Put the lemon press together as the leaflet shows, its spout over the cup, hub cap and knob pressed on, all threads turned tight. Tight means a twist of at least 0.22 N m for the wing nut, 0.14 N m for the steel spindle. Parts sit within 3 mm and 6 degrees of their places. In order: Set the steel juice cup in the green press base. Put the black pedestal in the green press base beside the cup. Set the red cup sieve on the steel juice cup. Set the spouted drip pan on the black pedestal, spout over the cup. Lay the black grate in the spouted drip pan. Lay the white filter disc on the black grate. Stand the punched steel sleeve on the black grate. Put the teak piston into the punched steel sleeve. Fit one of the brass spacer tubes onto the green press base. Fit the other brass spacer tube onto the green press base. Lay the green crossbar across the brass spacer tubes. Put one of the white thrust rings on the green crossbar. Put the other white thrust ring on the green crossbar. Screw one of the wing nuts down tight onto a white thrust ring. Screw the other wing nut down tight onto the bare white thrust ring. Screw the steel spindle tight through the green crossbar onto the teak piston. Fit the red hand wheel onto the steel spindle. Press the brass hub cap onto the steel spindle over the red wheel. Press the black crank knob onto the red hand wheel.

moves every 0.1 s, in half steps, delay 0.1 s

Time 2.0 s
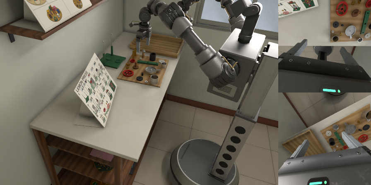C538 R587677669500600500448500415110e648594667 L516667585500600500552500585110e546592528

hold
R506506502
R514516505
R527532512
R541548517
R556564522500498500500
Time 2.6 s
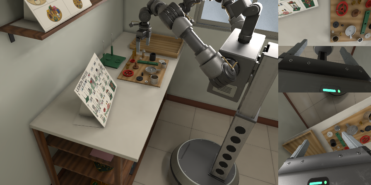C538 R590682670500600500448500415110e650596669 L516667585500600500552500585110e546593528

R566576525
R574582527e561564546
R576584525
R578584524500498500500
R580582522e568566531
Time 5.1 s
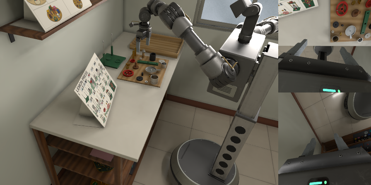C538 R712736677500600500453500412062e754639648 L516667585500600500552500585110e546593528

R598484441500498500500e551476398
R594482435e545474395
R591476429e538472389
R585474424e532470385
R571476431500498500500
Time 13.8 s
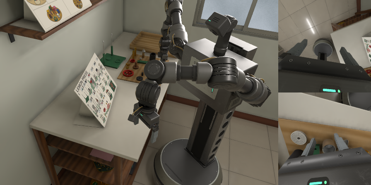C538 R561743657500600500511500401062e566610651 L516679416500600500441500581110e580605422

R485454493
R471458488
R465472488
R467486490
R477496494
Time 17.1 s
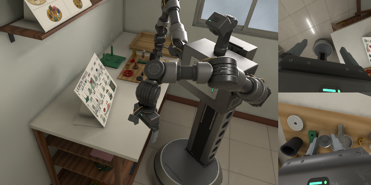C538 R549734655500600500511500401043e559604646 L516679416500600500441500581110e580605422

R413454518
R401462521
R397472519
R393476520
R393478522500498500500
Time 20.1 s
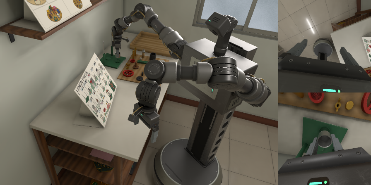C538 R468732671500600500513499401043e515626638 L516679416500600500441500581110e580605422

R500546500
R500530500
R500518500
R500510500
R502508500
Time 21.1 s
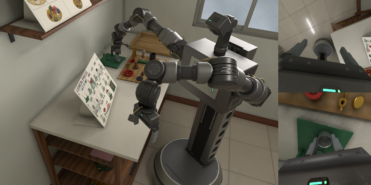C538 R468741671500600500513500401043e512633639 L516679416500600500441500581110e580604422

hold
hold
R502498498
R502486498
R500470500
R502450502
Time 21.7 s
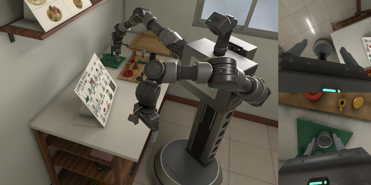C538 R468741671500600500513500401052e513632639 L516679416500600500441500581110e580604422

R508434501
R518420503500502500500
R532418506500504500500
R551430510498506500500
R569448515498508500518
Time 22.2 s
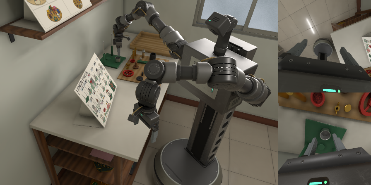C538 R471724672500600501512501401052e518619637 L516679416500600500441500581110e580604422

R586470520500512498500e555452506
R598486521500514498500e557460508
R606498520500514498500e559468514
R606504522500514500500e561476518
R606508522500514500500
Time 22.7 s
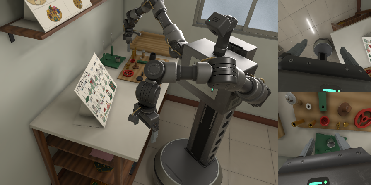C538 R493717677500600500502500400070e533608639 L516679416500600500441500581110e580605422

R608510522500514500500
R608510522500514500500
R608510522500514500500
R604510523500514498500
R600512521500514498500
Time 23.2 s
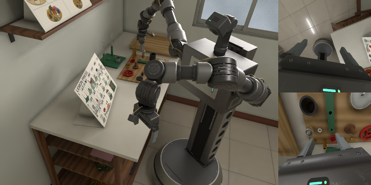C538 R520720682499600500489500401070e549604644 L516679416500600500441500581110e580604422

R588516520500512500500
R575522515500510500500
R555522512500506498500
R537520507500504498500e509512509
R516516505e498510506
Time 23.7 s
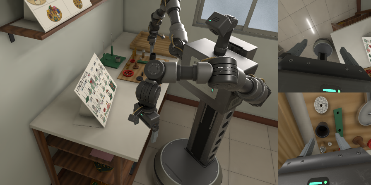C538 R542725687500600500480500402070e561606648 L516679416500600500441500581110e580604422

R504512502500502500500
R502508500
hold
hold
hold
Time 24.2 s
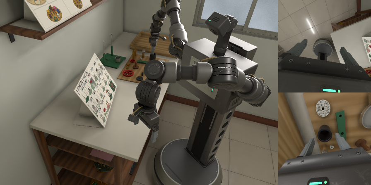C538 R543727687500600500479500402070e561607648 L516679416500600500441500581110e580604422

hold
R500518500
R500536498
R500544498
R500540500
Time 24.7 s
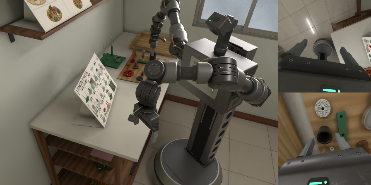C538 R543732687500600500479500402070e560610650 L516679416500600500441500581110e580604422

R500528500
R500516500
hold
hold
R500500500
hold
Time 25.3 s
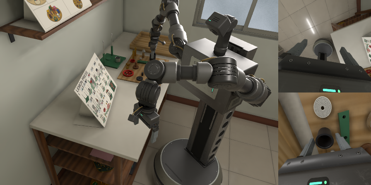C538 R543737687500600500479500402070e559615652 L516679416500600500441500581110e580604422

hold
R500500500500500500460
R500500498500500500460
R500500498500500500460
R500498500500500500460
R500498500500500500490
R500498500500500500490
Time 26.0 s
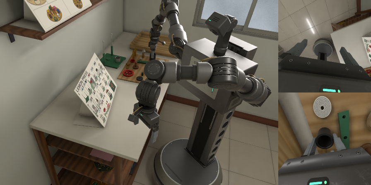C538 R543737687500600500479500402053e559615652 L516679416500600500441500581110e580604422

R500492500500500500490
R500480500
R492464497
R481452491
R463444487
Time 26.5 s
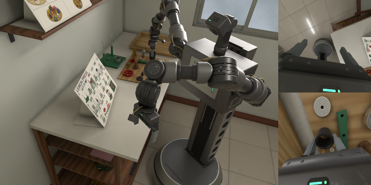C538 R541731686500600500479500402053e559610650 L516679416500600500441500581110e580604422

R447438482
R428440477
R414448474
R404456473e452478471
R400460475
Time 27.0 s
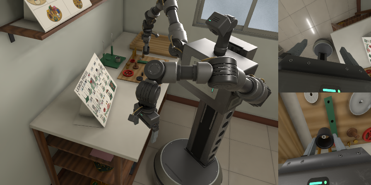C538 R525718681500600500479500402053e554602644 L516679416500600500441500581110e580604422

R398462477
R398464479
R399466483
R397466485
R395470490
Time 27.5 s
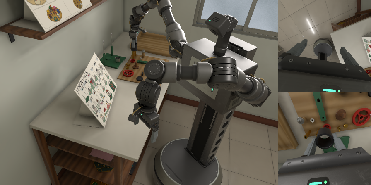C538 R496708676500600500479500402053e538601637 L516679416500600500441500581110e581604422

R393474494
R391478496
R392480500
R392486506
R392496510
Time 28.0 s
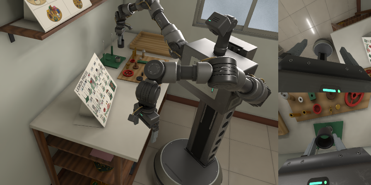C538 R472702675501600500479500402053e523608634 L516679416500600500441500581110e581604422

R403514511
R415532510
R433550511
R451562510
R470564506
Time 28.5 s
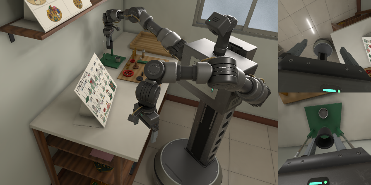C538 R449711678501600500479500402053e503633629 L516679416500600500441500581110e581604422

R486558503
R494544502
R498528500
R500512500
hold
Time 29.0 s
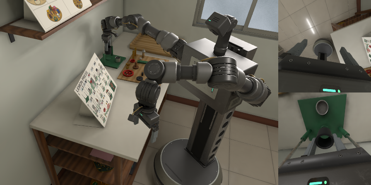C538 R447721679500600500479500402053e501641630 L516679416500600500441500581110e580604422

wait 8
R500498498
hold
hold
hold
R502520500
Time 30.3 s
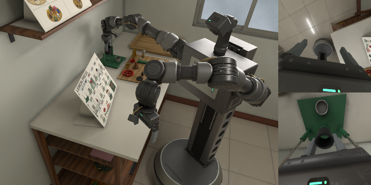C538 R447721678500600500479500402053e501641630 L516679416500600500441500581110e580604422

R502540500
R502554502
R500552502
R500538500
R502524500
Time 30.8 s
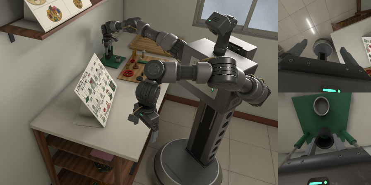C538 R447732679501600500479500402053e500647631 L516679416500600500441500581110e581604422

R500514500
R500510500
R500508500
R500508500500502500500
hold
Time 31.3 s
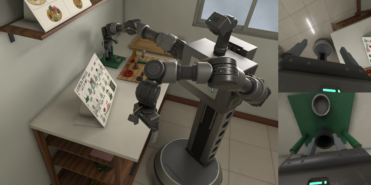C538 R447736679500600500479500402053e500650631 L516679416500600500441500581110e580604422

R502500500
hold
hold
R502500498500500500510
R502500498500500500509
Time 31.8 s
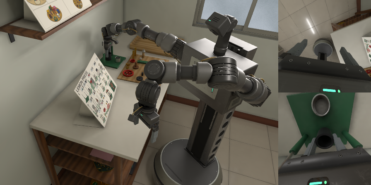C538 R447736679500600500478500402053e500651631 L516679416500600500441500581110e580604422

hold
hold
R500496500
R500484500
R500468500
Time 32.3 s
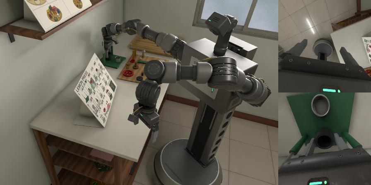C538 R447735679500600500478500402062e500650631 L516679416500600500441500581110e580604422

R502448498500498500500
R508430497500494500500
R518414497500490500500
R532412496500486500500e526404498
R548422497500478498500
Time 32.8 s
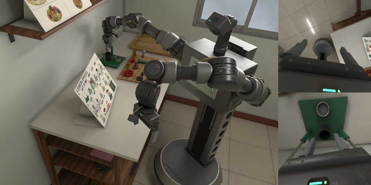C538 R449720678500600500483500402062e502639631 L516679416500600500441500581110e580605422

R564436495500472498500
R572460495500466500500
R578480494500462500500
R580498494500460498500
R578508492500460498500
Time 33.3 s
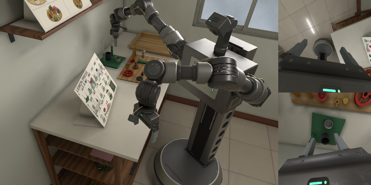C538 R466709677499600500510500401062e514616632 L516679416500600500441500581110e580605422

R576518493500460498500
R574524493500460500500
R572532493500462500500
R572538495500462500500
R568550495500462498500e504502506
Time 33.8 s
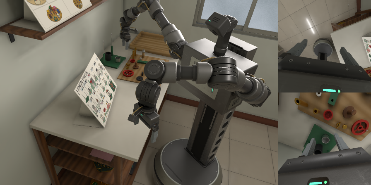C538 R485715675500600500544500410062e523607633 L516679416500600500441500581110e580605422

R560562496500466500500e497514510
R550570494500472500500
R540572495500478500500
R526564498500486500500
R518554499500492500500
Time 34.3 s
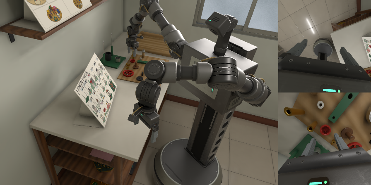C538 R498732674500600500566500425062e523613637 L516679416500600500441500581110e580604422

R508536499500496500500
R502520500
R500508500
hold
hold
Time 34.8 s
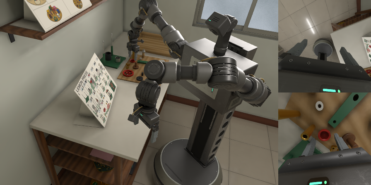C538 R499738674500600500567500426062e522617639 L516679416500600500441500581110e580604422

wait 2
R500512500
R500526502
R500530502500500498500
R500526500
R500516500
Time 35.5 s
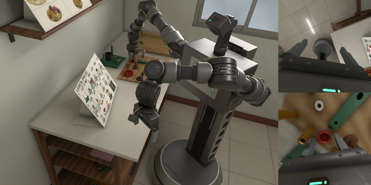C538 R499743674501600500567499426062e521621640 L516679416500600500441500581110e580604422

R500510500
R500502500
hold
hold
R502500500500500500460
R502500500500500500460
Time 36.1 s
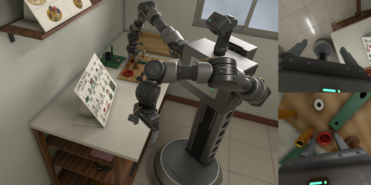C538 R499744674501600500567499426062e521622641 L516679416500600500441500581110e580604422

R500500500500500500460
R500500500500500500460
R500498500500500500490
R500498500500500500490
R500492500500500500490
R498478498
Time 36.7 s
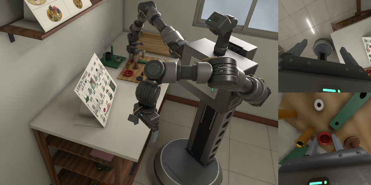C538 R499744674501600500567499426045e521622641 L516679416500600500441500581110e580604422

R490462499
R476448498
R458436495
R441426492500498500500
R425430491
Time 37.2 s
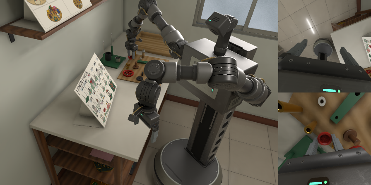C538 R494734674501600500567500426045e521616638 L516679416500600500441500581110e580604422

R411438490e472488470
R411458490
R419474492
R437490492
R456502495
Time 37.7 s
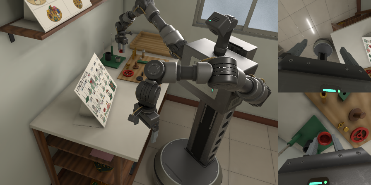C538 R472720672501600500568499427045e514615631 L516679416500600500441500581110e580604422

R474510498500498502500
R490514499
R498510500
R500504500
hold
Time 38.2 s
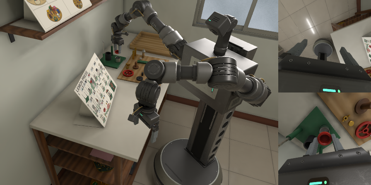C538 R468723671500600500569500427045e512618631 L516679416500600500441500581110e580604422

hold
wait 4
R502522500
R502544500
R502554500
R500546500
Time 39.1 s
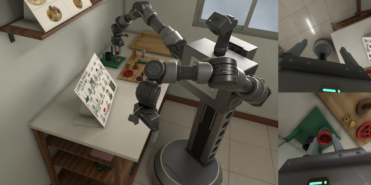C538 R468728671500600500569500427045e511623633 L516679416500600500441500581110e580604422

R502534500
R500518500
R500510500
R500508500
hold
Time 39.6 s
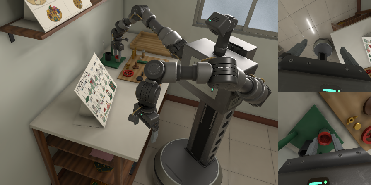C538 R468735671500600500569500427045e510627634 L516679416500600500441500581110e580604422

hold
hold
R502500500500502500510
hold
R500500500500500500500
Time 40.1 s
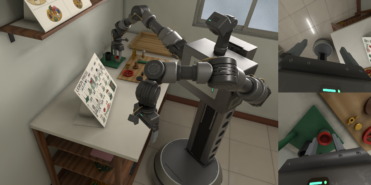C538 R468736671500600500568500427055e510627634 L516679416500600500441500581110e580604422

hold
R500492500
R502480500
R508464495
R519454489500496500500
R539452481500494500500e519438481
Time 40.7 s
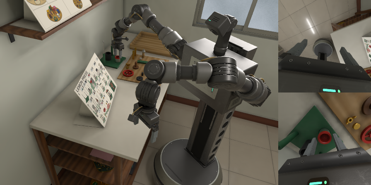C538 R468732671500600500568500427055e511624634 L516679416500600500441500581110e580604422

R554452474500490500500
R572460467500488500500
R585472460500486500500
R597486455500484500540
R601496453498484498540
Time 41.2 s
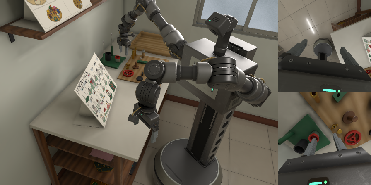C538 R483722664500600501575501433055e518607629 L516679416500600500441500581110e580604422

R603502452498484498540
R599504453500484498540e525466486
R599508453500482500532e521472486
R601514453500482500500
R599518453498484500500
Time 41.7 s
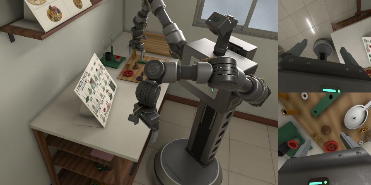C538 R508722652500600501584500445105e526596625 L516679416500600500441500581110e580605422

R597524455498484498500
R587528460500486498500
R576534466500488498500
R558534472500490500500
R541532479500492500500
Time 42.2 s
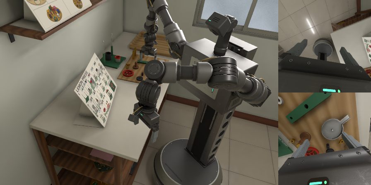C538 R533730641500600500590500457108e532598631 L516679416500600500441500581110e580605422

R525526488
R512518495500498498500
R504510498
R500504500
hold
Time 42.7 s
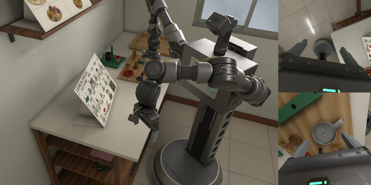C538 R537735638501600500592500460108e531602634 L516679416500600500441500581110e580605422

hold
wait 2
R500518500
R500536502
R500544502
R498538502
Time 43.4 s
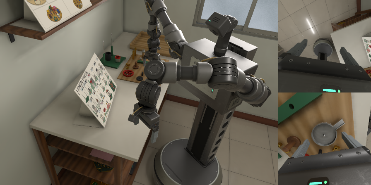C538 R537738639501600500592499460108e530606637 L516679416500600500441500581110e580605422

R500526500
R500514500
hold
hold
hold
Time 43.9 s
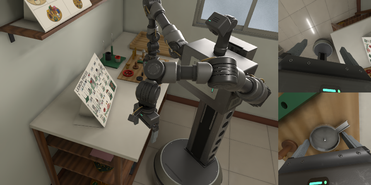C538 R537744639501600500592500460108e528612640 L516679416500600500441500581110e580605422

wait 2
R502500500500500502460
R502500500500500502460
R500500498500500500460
R500498500500500500460
R500498500500500500460
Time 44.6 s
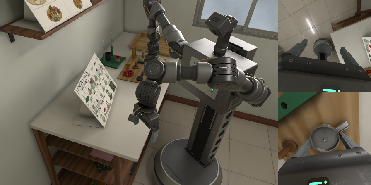C538 R537744639500600500592500460092e528612640 L516679416500600500441500581110e580605422

R500500500500500500490
R500492500500500500490
R500478500500500500490
R494460502500502500500
R484446505
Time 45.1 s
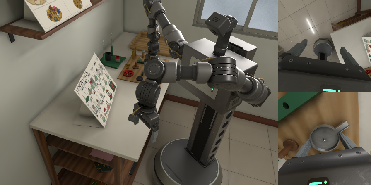C538 R537742639500600500592500460091e529608638 L516679416500600500441500581110e580605422

R469438512500504500500
R451434522500506500500
R434440529500508500500
R417450538500510500500
R407462543500512500500e478488474
